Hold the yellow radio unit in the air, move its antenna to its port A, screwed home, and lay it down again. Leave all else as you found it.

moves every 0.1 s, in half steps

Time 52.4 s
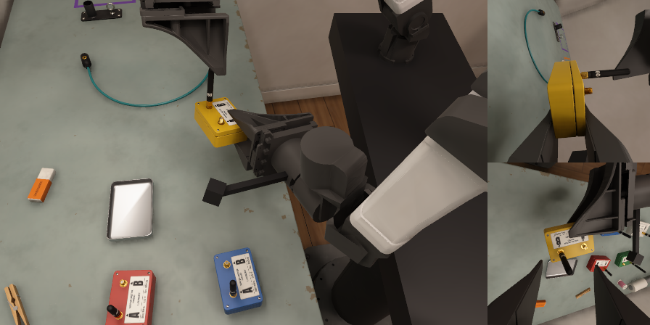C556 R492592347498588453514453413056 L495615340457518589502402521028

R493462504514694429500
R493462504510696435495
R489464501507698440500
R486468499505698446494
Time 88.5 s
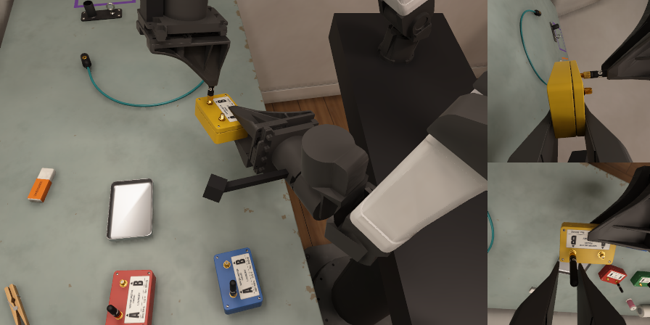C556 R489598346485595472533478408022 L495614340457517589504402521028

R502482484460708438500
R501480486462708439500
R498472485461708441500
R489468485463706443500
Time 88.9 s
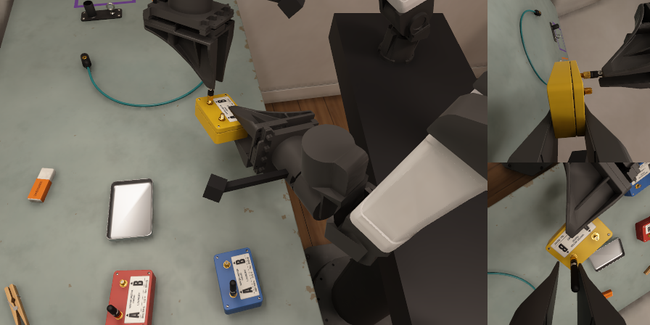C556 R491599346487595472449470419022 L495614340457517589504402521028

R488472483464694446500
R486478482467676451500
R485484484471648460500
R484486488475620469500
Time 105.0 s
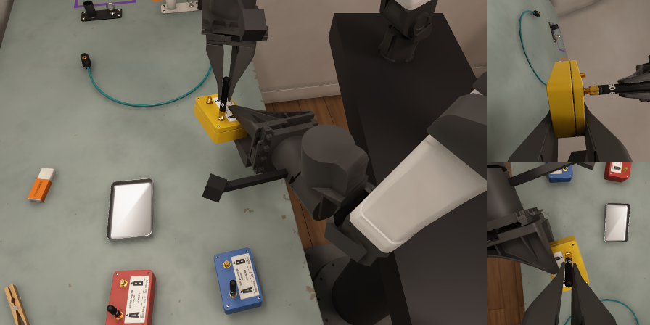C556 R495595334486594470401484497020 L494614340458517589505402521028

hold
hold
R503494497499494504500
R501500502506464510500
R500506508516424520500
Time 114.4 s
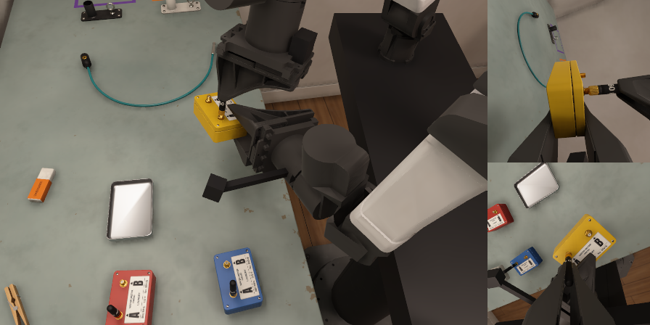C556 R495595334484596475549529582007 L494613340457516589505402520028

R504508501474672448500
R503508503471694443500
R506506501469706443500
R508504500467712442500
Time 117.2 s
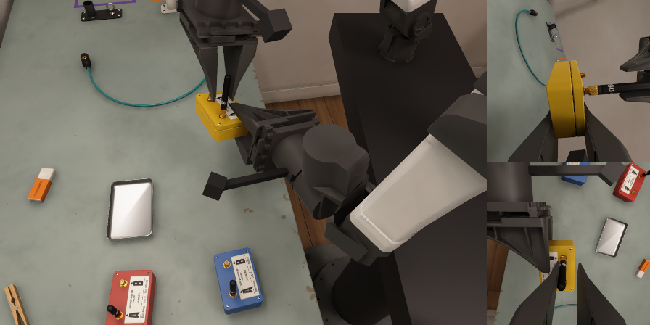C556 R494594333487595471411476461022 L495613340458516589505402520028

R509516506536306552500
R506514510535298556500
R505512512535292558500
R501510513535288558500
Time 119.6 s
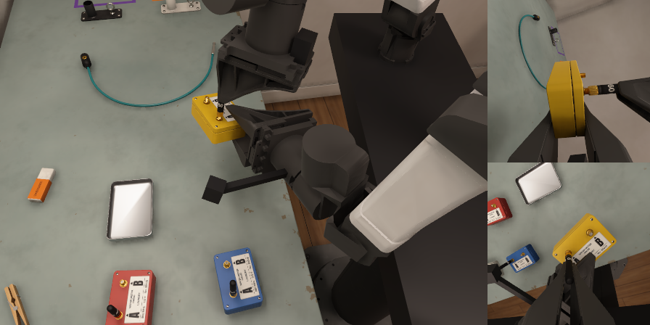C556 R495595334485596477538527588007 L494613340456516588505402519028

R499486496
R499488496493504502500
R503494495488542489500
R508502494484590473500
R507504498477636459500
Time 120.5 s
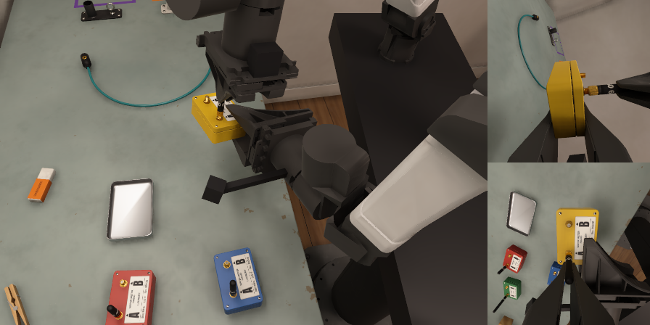C556 R495595334487596476595520526007 L494613340456515589505402519028

R509504504467716440500
R509502504467718440500
R510500502467718440500
R506492500465716442500
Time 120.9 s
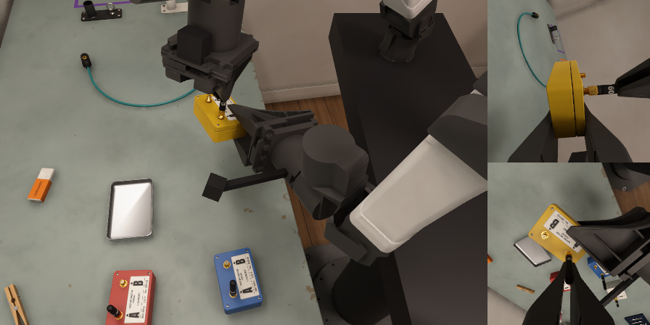C556 R495596335486596474583496444007 L494613340457516589506402521028

R503484495463712443500
R500484492463710443500
R500486492463708443500
R500486492463708443500
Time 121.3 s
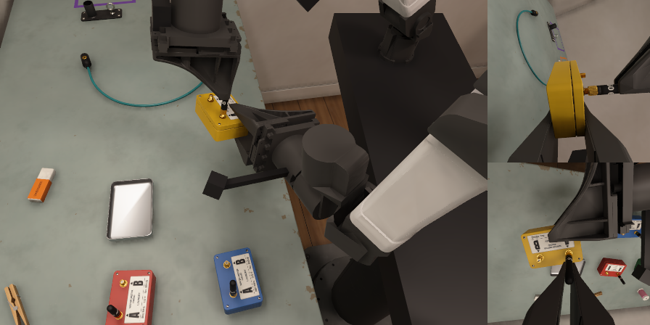C556 R495595335486595473521476405007 L495613341458516589506402521028

R499484489463706441500
R499482489463706441500
R497482489463702441500
R497484487466688444500
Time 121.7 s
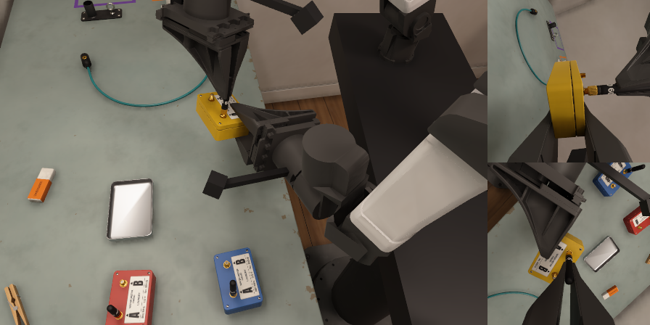C556 R496595336486595472432470433007 L495613341458516590506402520028

R498484485469668449500
R498486485475632459500
R498488485481596470515
hold
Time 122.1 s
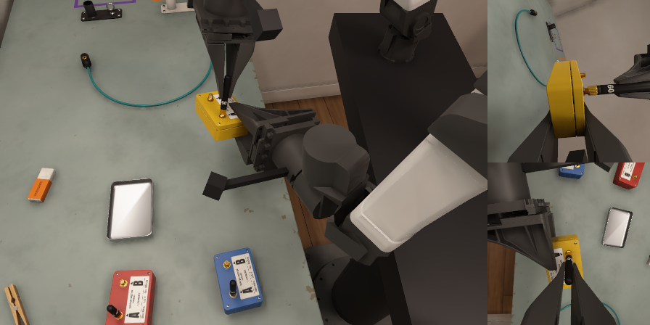C556 R495595335487595472403482484020 L495613341458515589505402519028

hold
hold
R500488494494506500500
R500496498502472509500
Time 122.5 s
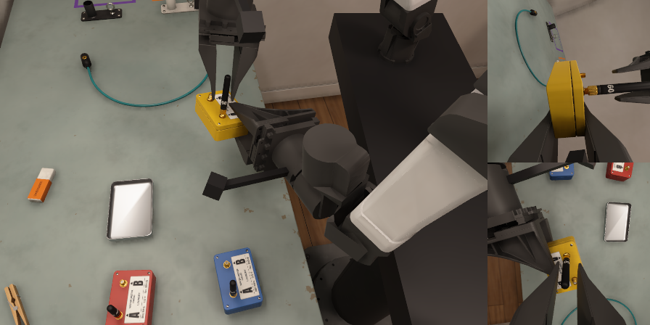C556 R495595335487595472401485495022 L495613341458515589505402519028

R501504502511434515500
R501506502519390530500
R500508500527350540500
R501512502532324547500
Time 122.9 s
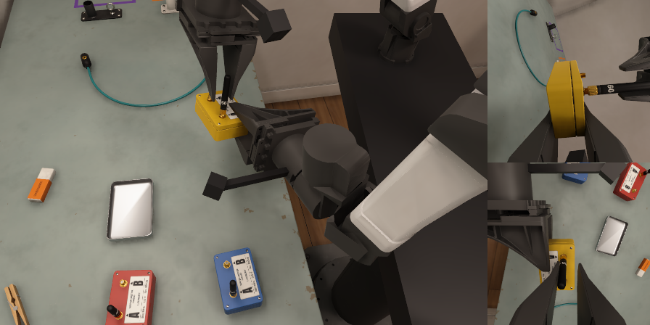C556 R494594334486595472411476461022 L495613340458515589505402519028

R508516508534306552500
R506514510536296554500
R506512510535292556500
R503510511535290556500
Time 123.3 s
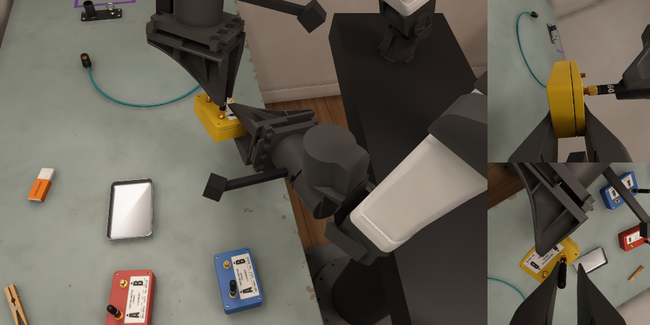C556 R495595333487596474472471409022 L494613340457515589505402519028

R501508511534288556500
R497502512533288560500
R494494509532288564500
R490492506532288564500
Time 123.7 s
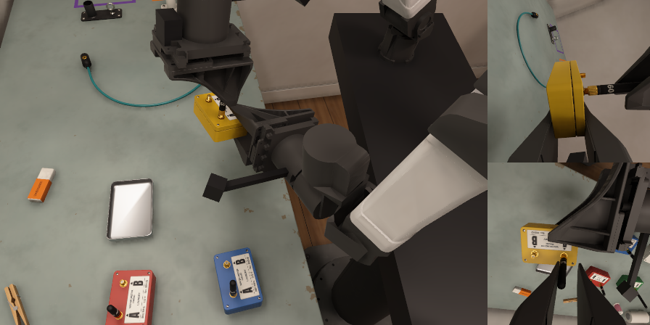C556 R497595333487596475555486418022 L494613340457515589505402519028

R485490500532288564500
R486486499532290564500
R486482497530290563500
R485480494530288563500
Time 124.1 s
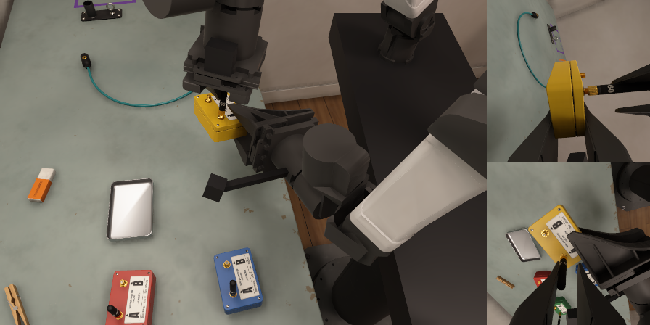C556 R497596334487596477598510486022 L494613340457515589505402519028

R484478490528290561500
R482478489527302558500
R480480489524320553500
R481480487519348546500
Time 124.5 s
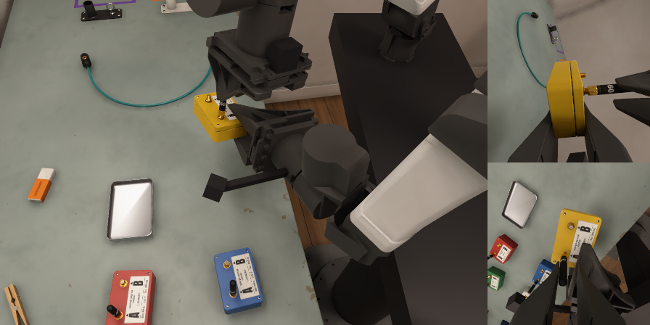C556 R497596335486596477581525554022 L494613340457515589505402519028

R483482485515378539500
R485484486511412530500
hold
hold
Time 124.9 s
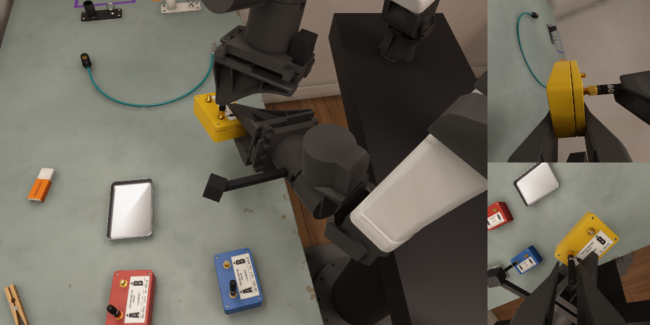C556 R495595334485596476545528585022 L494613340457515589505402519028

hold
R496488499498488508478
R498488501499494506500
hold
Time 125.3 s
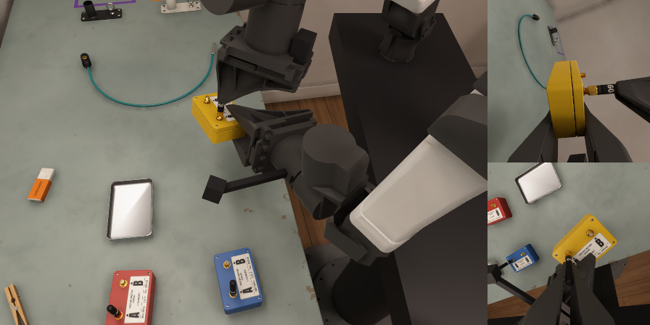C556 R495595334485596477538527588007 L494613340456515589505402519028

hold
R497486495495504503500
R501494494490542489500
R507502496484590473500
R507504498479636462500
R504506501473672450500
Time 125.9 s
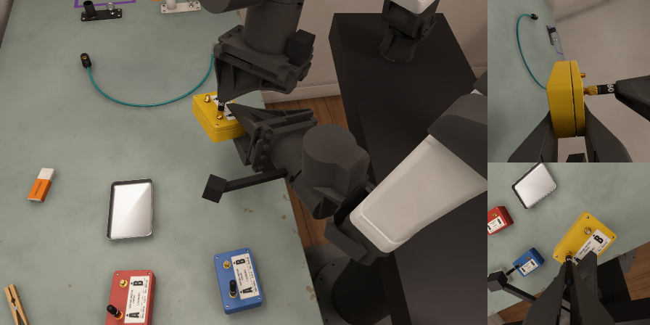C556 R495595333486596476555528579007 L494612340456515589505402519028

R503506503472694446500
R505506503468706445500
R508504502469712443500
R508504502467716442500
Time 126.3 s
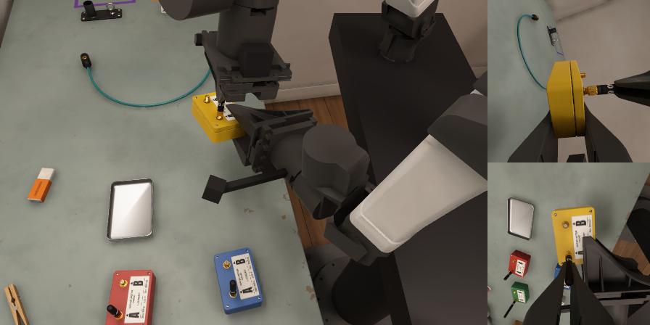C556 R494596334487596476597517516007 L494613340456515589505402519028

R508502502467718440500
R508500502467718440500
R506492500466716440500
R505486497463712443500
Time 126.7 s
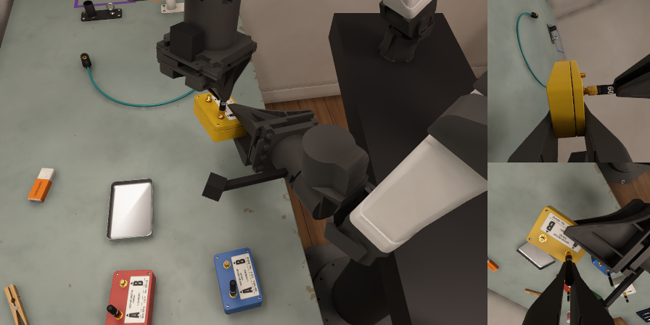C556 R495596335486595474576493435007 L494613340457516589506402520028

R501484494463710443500
R500486492463708443500
R502484492463708443500
R500482492463706441500
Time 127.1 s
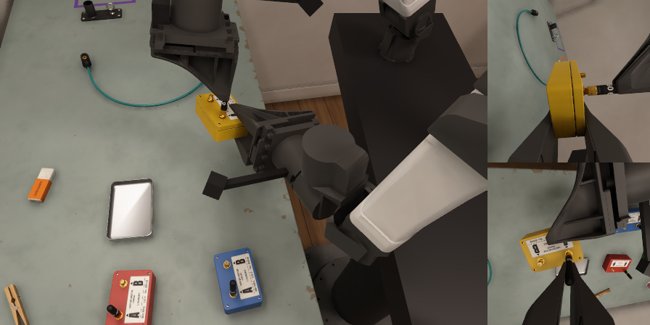C556 R495596336486595472499472404007 L495613341458516589506402521028

R500482492463706441500
R498482491464702439500
R499482489466688444500
R500484485469668449500
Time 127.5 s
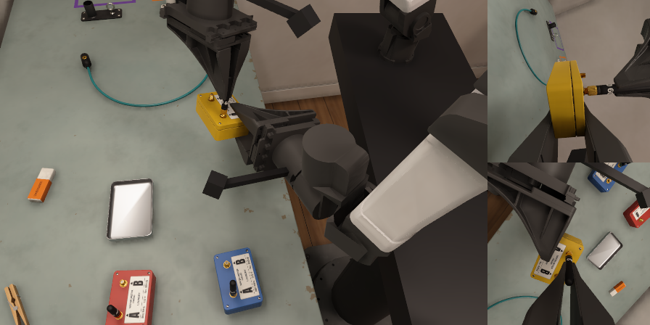C556 R496595336485595472425471440007 L495613341458516590506402520028

R500486485475632459500
R499486487481596470515
hold
hold
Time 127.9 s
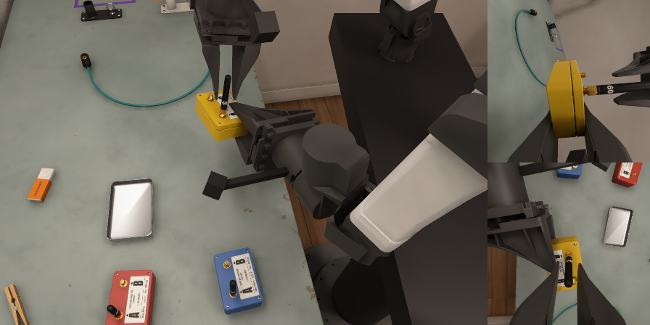C556 R496595335486595472402482487022 L495613341458516589506402520028

R498486491491522496500
R501490494494508500500
R500496498502474507500
R501504502511434515500
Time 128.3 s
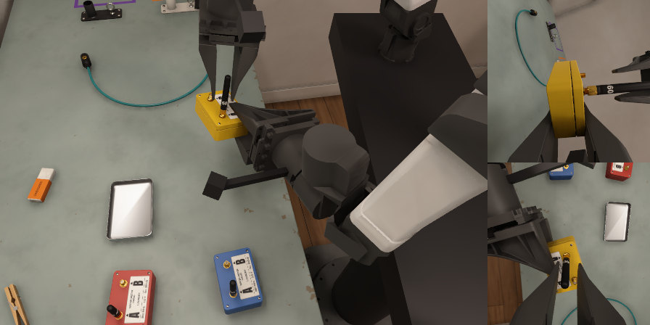C556 R495595335486595472401484495022 L495613341458516589506402520028

R501506502520388528500
R500508500527350540500
R502514500532322547500
R508516508534306552500
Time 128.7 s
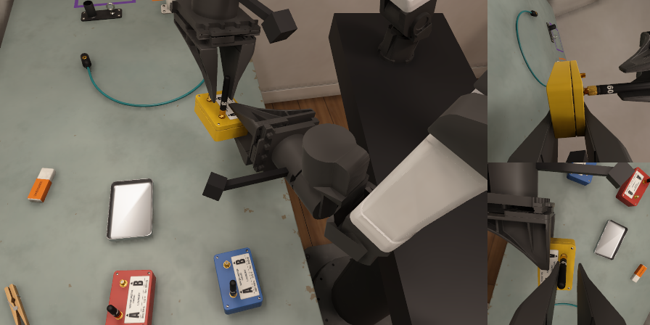C556 R494594333487595472416475453022 L494613340457516589505402520028

R507514512536298554500
R505512512535292556500
R505510512535290556500
R503508513535288556500
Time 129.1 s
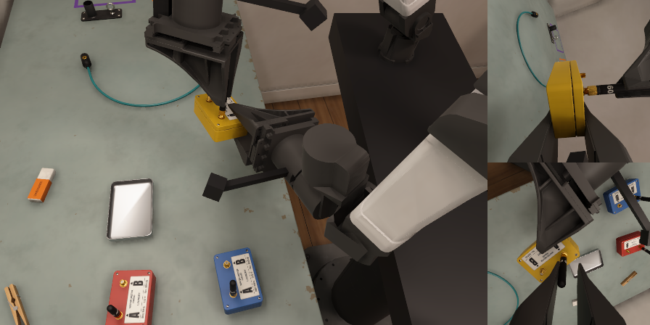C556 R495595333486596474482472406022 L494613340457516589505402520028

R499502512535288558500
R495494511534288562500
R490492508534290562500
R486492505534290562500
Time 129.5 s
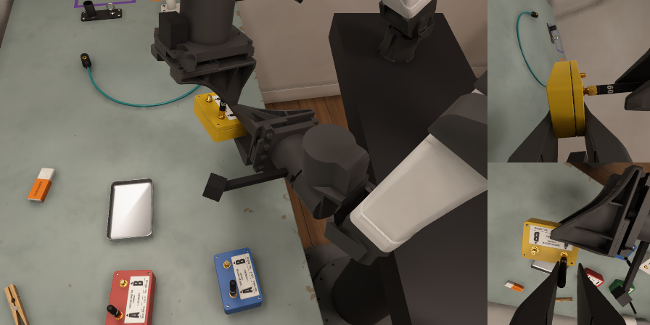C556 R497595333486596475564489424022 L494613340457516589505402520028

R485490502532290562500
R487486503532288562500
R485480500532288564500
R484478496530290561500
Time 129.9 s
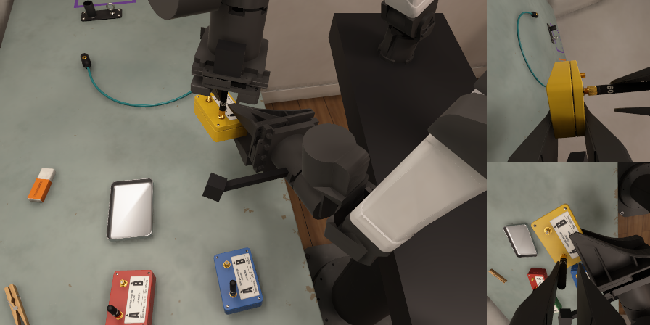C556 R497596334487596476599513496022 L494613340457516589505402520028

R481478493529302559500
R481478493526320554500
R482480491521348547500
R482482489517378539500
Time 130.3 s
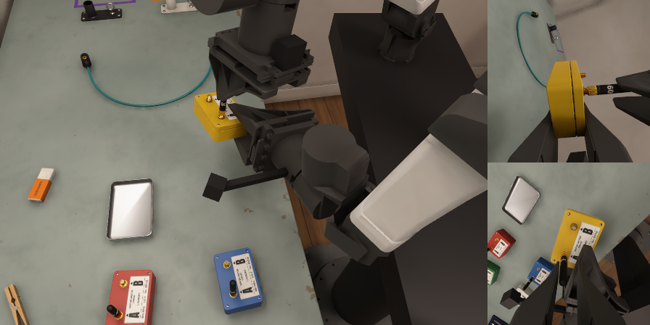C556 R496596335486596476570527566022 L494613340457516589505402520028

R484484488511412530500
hold
R489486493
hold
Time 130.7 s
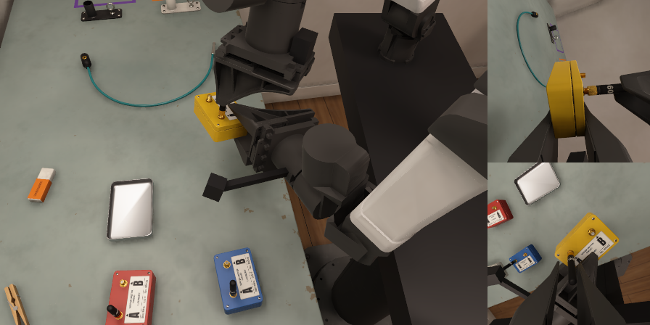C556 R495595334485596476541528587022 L494613340457516589505402520028

R495488503500490508478
hold
R496486501
hold
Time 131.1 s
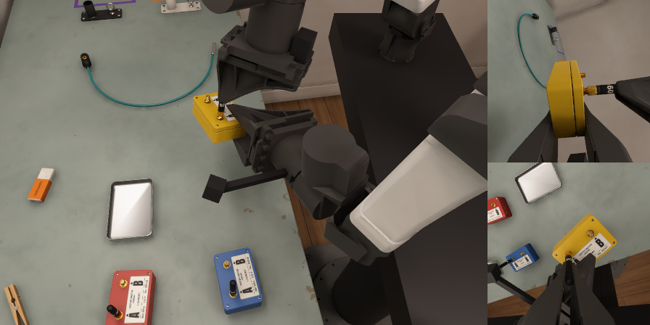C556 R495595334485596477538527588007 L494613340456515589505402519028

R496486499495504503500
R500494498490544489500
R507502498486590474500
R506504500479636462500
R504506501475672451500
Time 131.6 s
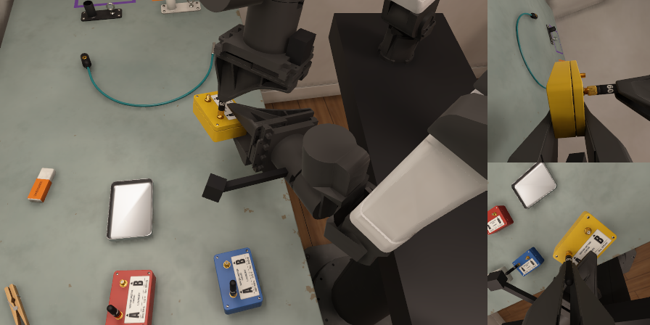C556 R495595334486596476555528579007 L494612340457515589505402519028

R503508503472694446500
R505506503471706443500
R507506504469712443500
R509504504467716440500
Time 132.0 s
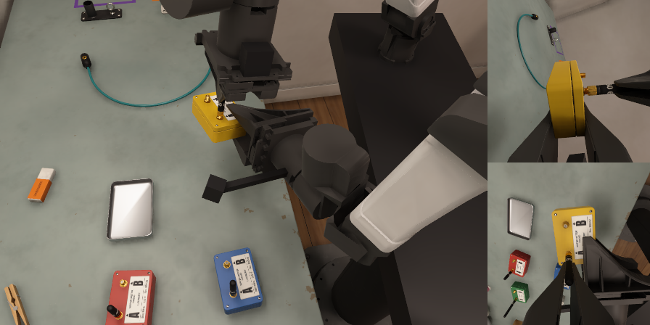C556 R495596334487596475597517516007 L494613340456515589505402519028

R510504502469718441500
R510500502470718439500
R506492500466716440500
R505486497463714441500
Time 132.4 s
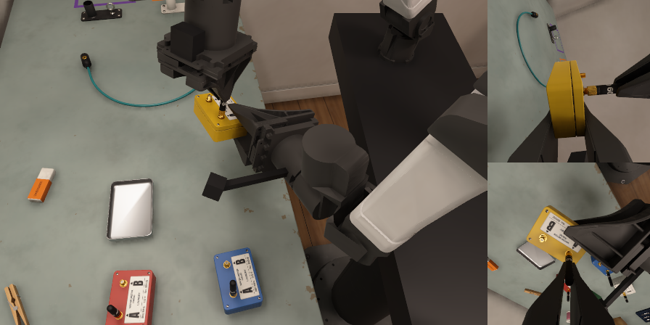C556 R495596335486595473576493436007 L494613340458516589506402520028

R503484495463710443500
R501486494463708443500
R501484494463708441500
R502482492463706441500
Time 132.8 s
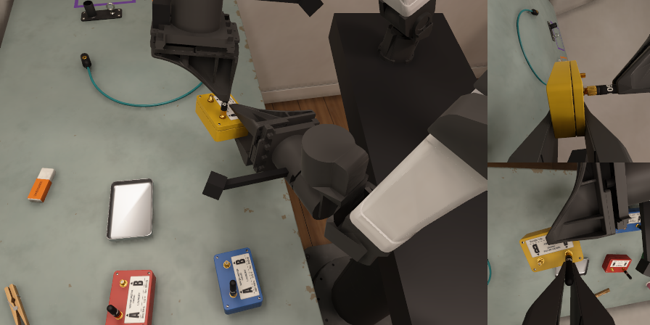C556 R495596336486595472500472404007 L495613341458517589506402521028

R498482491464706439500
R499482489463704441500
R499482487466690444500
R500484485469668449500
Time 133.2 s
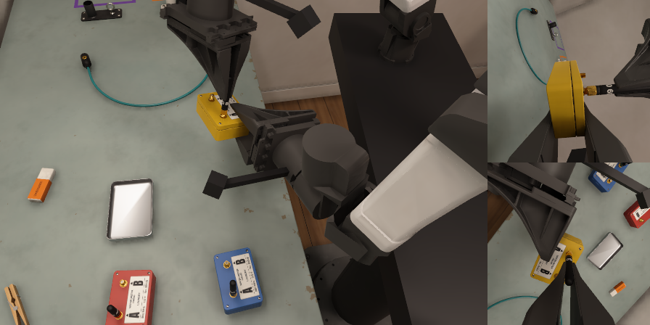C556 R496595336485595472425471440007 L495613341459516590506402521028

R500484485475632461500
R500486485481596470515
hold
R499486489488538491500
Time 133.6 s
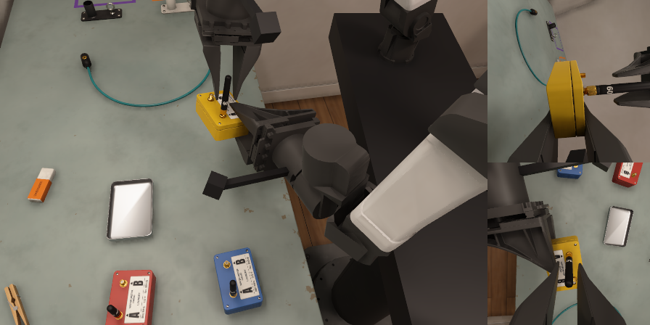C556 R496595335486595472402482487022 L495613341458516589506402520028

hold
R501490496494508500500
R500496498502474507500
R500502502511434515500
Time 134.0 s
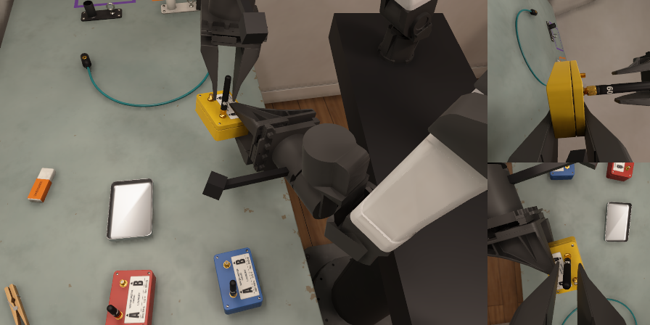C556 R495595335486595472401484495022 L495613341458516589506402520028

R500506502520388528500
R498508501527350540500
R501514504532322547500
R508518510536306552500
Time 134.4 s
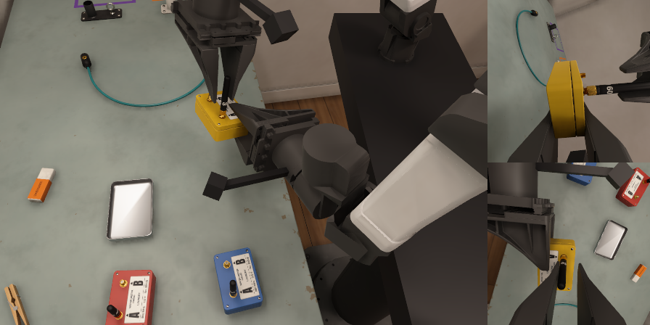C556 R494595333486595472416474453022 L495613340458516589505402520028

R507514512536296554500
R505512512535290556500
R506510510535288556500
R503508513535288556500
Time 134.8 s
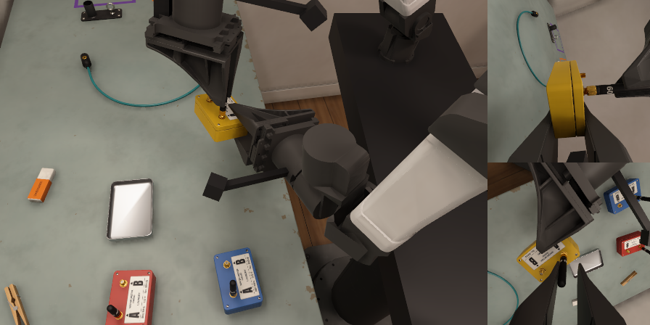C556 R495595333486595474483471406022 L494613340457516589505402520028

R499502512535288558500
R495494511534290562500
R491492510536290563500
R488492507536290563500
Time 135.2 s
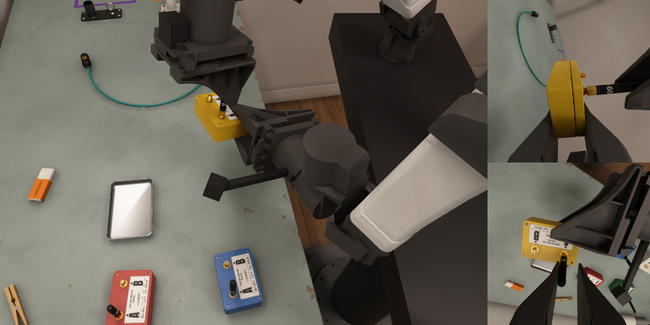C556 R497595333486596474564489424022 L494613340457516589505402520028

R486490505534290562500
R486486505534290562500
R485482502532290564500
R482480498532292564500
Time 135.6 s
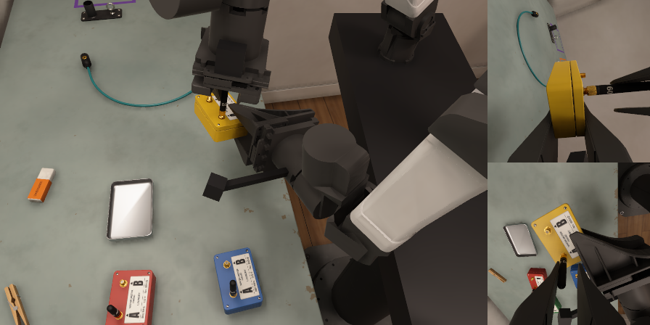C556 R497597334487596476599510486022 L494613340457516589505402520028

R481480495529304559500
R479478493528320554500
R480480491521348547500
R482482489517378539500
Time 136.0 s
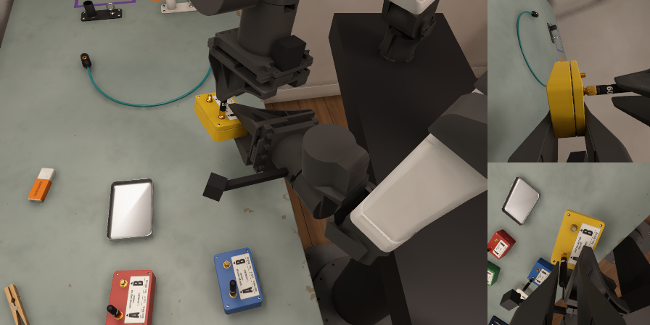C556 R496596335486596476570527566022 L494613340457516589505402520028

R486484490511412530500
hold
hold
hold
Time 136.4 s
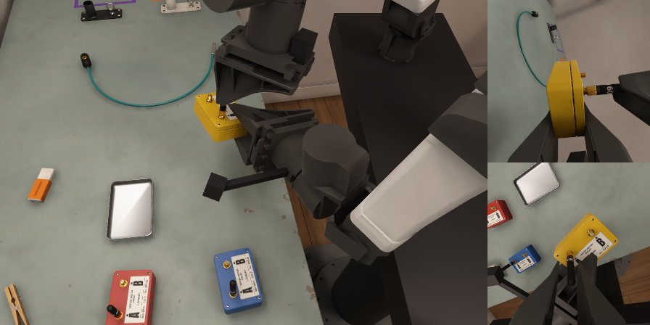C556 R495595334485596476541528587022 L494613340457516589505402520028

R494488500500488508478
R495488503
hold
hold
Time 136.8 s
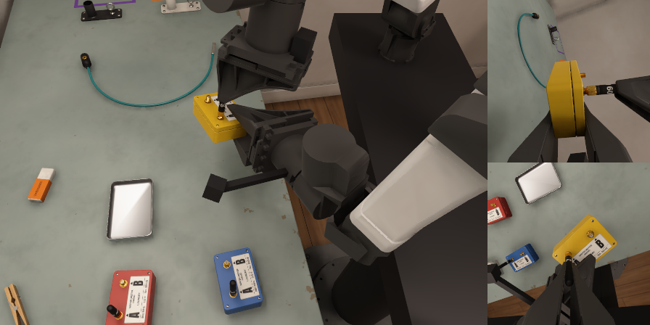C556 R495596334485596476538528588007 L494613340457516589505402520028

R496488499495504503500
R500496498490544489500
R507504498486590474500
R507506498479638460500
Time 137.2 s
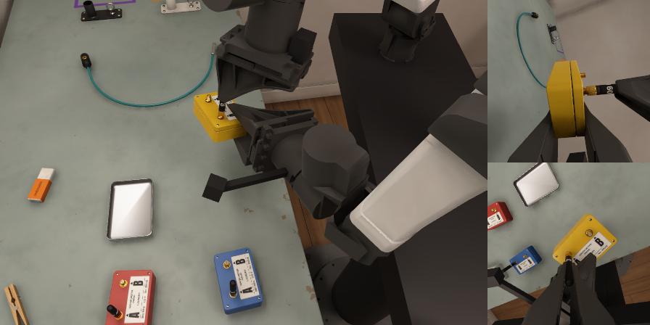C556 R495596334485596476549528583007 L494613340457515589505402519028

R504508501475672451500
R504508501470694445500
R507506504469706443500
R510506502469712443500
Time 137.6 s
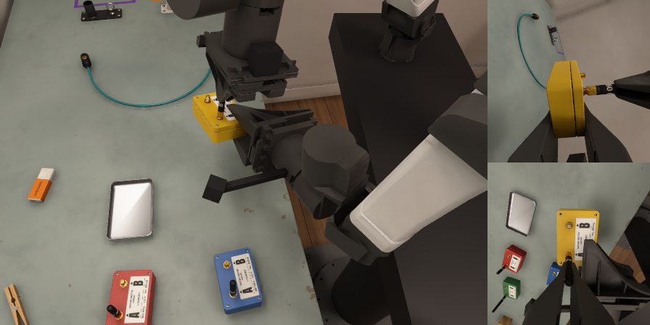C556 R495596334487596476591522536007 L494613340456515589505402519028

R510504502467716440500
R508504500470718439500
R508500500468718438500
R507492498466716440500
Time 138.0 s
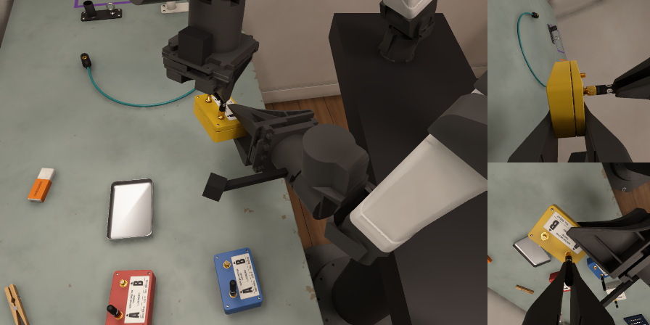C556 R495596335487596474583496444007 L494613340457516589506402520028

R505486495463714443500
R502484492463712443500
R500486492463710443500
R500484492463708441500
